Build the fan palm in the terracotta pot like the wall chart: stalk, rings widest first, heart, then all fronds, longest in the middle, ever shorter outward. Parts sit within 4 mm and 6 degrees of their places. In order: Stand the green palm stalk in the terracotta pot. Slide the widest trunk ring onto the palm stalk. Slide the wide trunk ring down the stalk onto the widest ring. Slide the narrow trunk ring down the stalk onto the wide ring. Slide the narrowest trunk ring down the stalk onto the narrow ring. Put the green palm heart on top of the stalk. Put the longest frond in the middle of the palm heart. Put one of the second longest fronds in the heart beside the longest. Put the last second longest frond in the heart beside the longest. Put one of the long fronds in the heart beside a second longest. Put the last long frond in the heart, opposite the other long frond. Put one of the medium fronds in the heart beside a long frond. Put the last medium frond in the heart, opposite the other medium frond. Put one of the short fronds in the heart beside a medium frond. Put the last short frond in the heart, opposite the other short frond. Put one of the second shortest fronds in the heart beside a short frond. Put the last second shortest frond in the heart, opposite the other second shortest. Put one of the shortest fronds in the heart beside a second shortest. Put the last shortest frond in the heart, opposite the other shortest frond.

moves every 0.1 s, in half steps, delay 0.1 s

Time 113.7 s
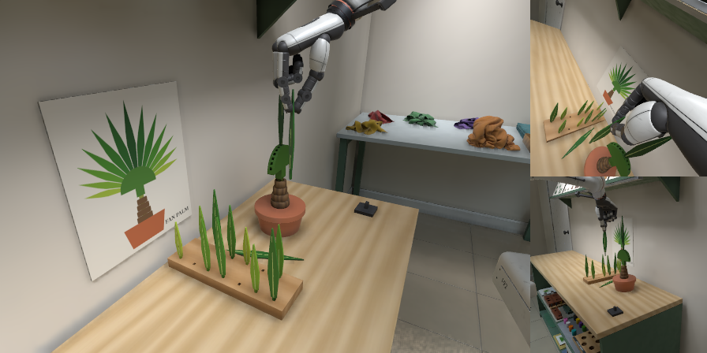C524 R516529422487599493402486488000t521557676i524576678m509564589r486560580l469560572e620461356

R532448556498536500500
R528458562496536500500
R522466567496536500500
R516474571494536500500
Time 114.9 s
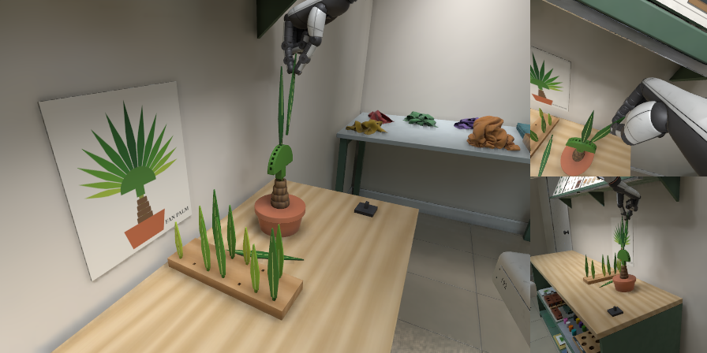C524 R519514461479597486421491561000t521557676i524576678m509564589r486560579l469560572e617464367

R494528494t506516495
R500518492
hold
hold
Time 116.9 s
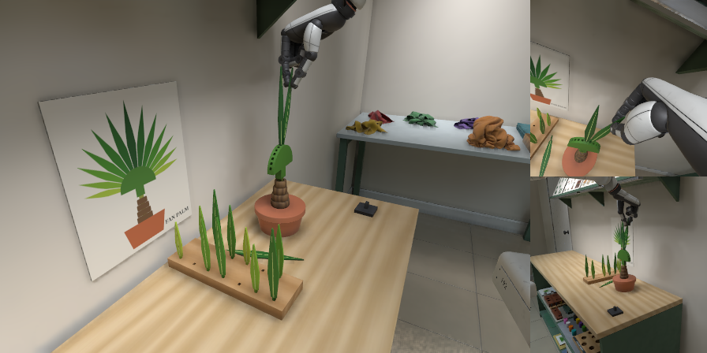C524 R517523460478597486422491562000t521557676i524576678m509564589r486560579l469560572e617464366

R498508496
R500508496
R500508496
R500508496
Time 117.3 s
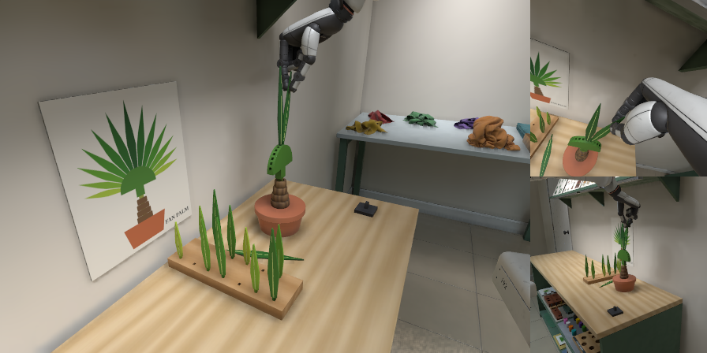C524 R516525459479597486423492563000t522557676i524576678m509564589r486560579l469560572e616464366

R502506496
hold
hold
hold
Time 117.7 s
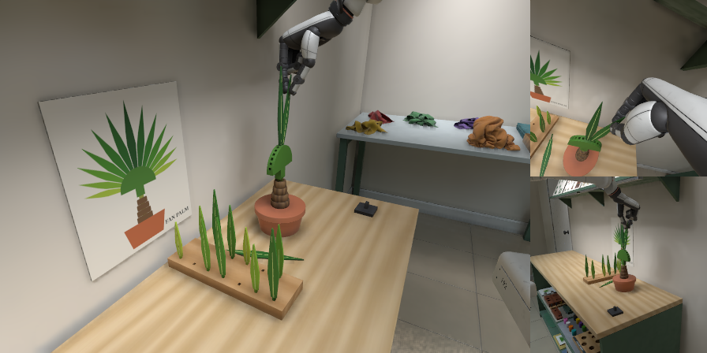C524 R516526459479597486423492563000t522557676i524576678m509564589r486560579l469560572e616464366

hold
hold
Rt505512496i501488495
Rt502504499i500496499
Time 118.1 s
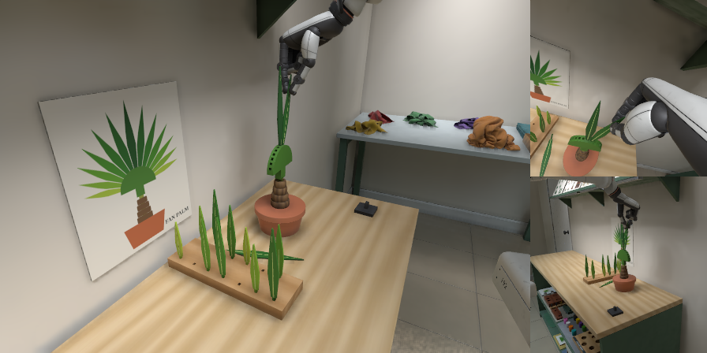C524 R516526459479597486423492563000t522557676i524576678m509564589r486560579l469560572e616464366

Rt500499500i500501500
Rt500499500
Rt500498500i500501500
Rt501498500i500502500
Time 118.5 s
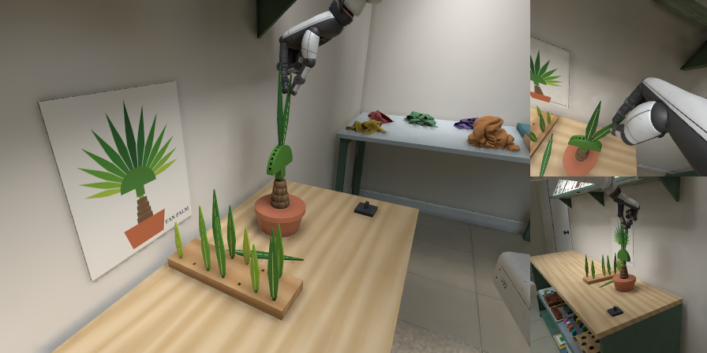C524 R516526459479597486423492563000t521555676i524578678m509564589r486560579l469560572e616464366

Rt501496500i500504500
hold
Rt500497500i499503500m500497504r500500504l501497503
Rm500499505r500498505l500498504
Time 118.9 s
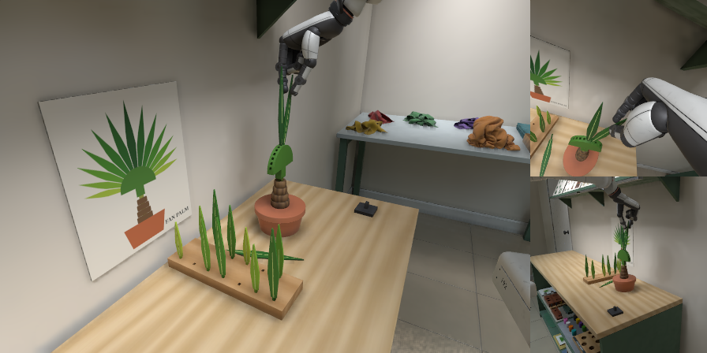C524 R516527459479597486423492563000t522552676i524581678m509564589r486560579l469560572e616464366

R500494498t500497500i499503500m500498510r500496506l501497508
R500468496i499502500m500501507r500498508
R500442494i499502500m500500504r500500506l500500504
R500436494m500500503r500500506l500500502
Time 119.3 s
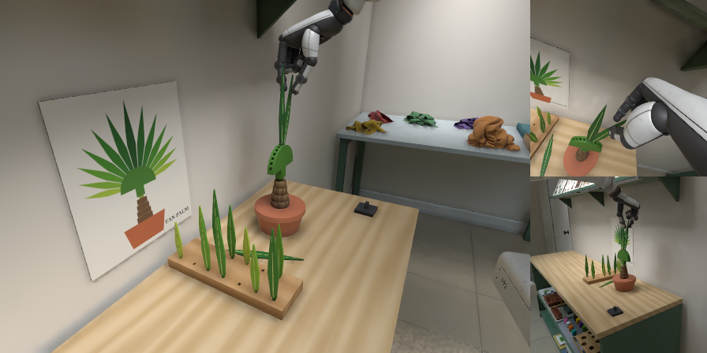C524 R516524459479597486423492563003t522549676i523584678m509562599r486557587l469556580e616464365

R500448496m499500503r500500503l500500502
R500470496m499500503r500500503l501500502
Rm500500503l501500502
R502498498m500500503
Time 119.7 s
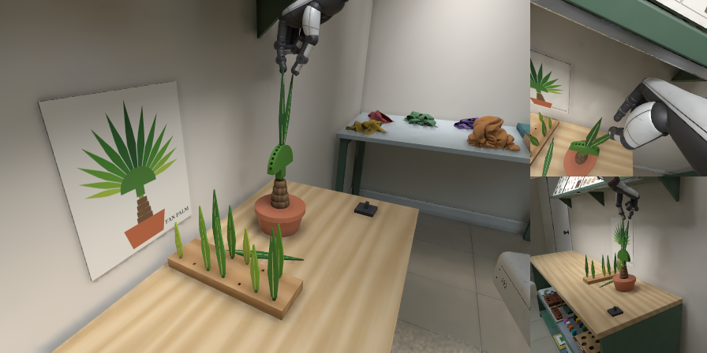C524 R516513458479597487423492563004t522548676i522585678m509562602r486557593l469556583e616464365

hold
hold
Rt499493502i499509502
Rt499474504i498530504
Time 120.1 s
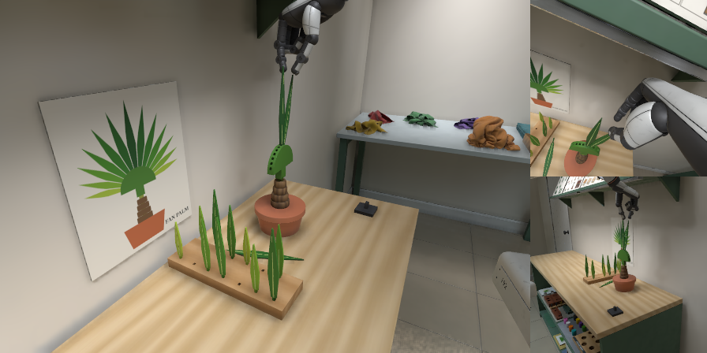C524 R516513458479597487423492563004t522548676i522585678m509562605r486558594l470556584e616464365

Rt500456503i498549501
Rt501451498i500549496
Rt501463495i501532494
Rt500479495
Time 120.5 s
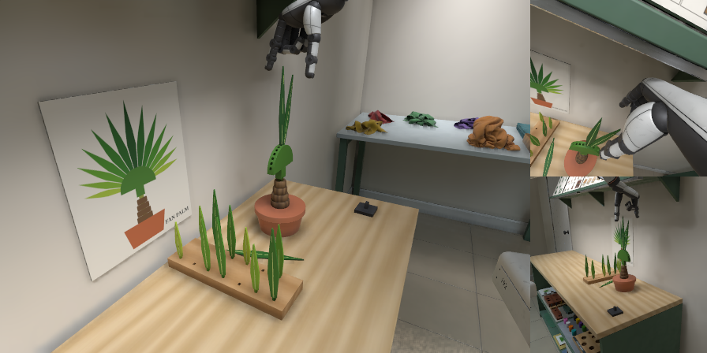C524 R516513458479597486423492563081t522499679i521640679m509562605r486558594l470556584e616464365

hold
hold
hold
Rt500499500
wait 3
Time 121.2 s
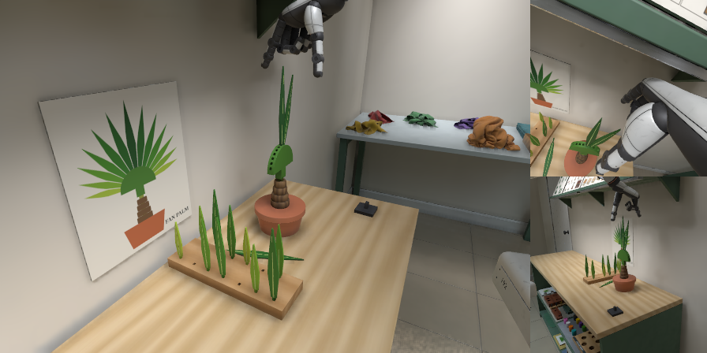C524 R516513458479597486423492563099t521484675i521647677m509562605r486558594l470556584e616464365

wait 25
R504500494500502498500t500507502i500498501
R505502488500506496500t500512501i500493501
R509504481498508496500t500516501i500489501
R510506475498508496500t500512500i500488501
